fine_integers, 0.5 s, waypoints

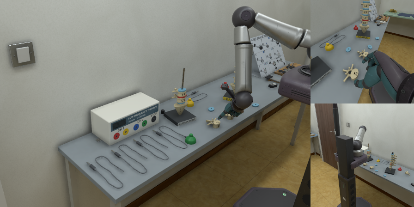R 372 173 85, 53 7 -85, 13 -99 0, 41, tips 15 8 124, 15 85 125, 6 43 73, -10 40 65, -21 39 59. Base. Camera -308 1357 817, 62 -63 -46, -70 -72 4
37188,17281,8512,-29736,-2005,-8590,4132,1541,810,12418,1511,8542,12529,612,4343,7336,-981,4047,6513,-2147,3929,5865,0,0,0

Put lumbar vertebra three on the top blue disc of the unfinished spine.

36849,17076,6023,-29826,-1758,-8581,4275,1552,721,12478,1512,8634,12594,613,4372,7391,-980,4069,6544,-2107,3951,5962,-4,-9,0
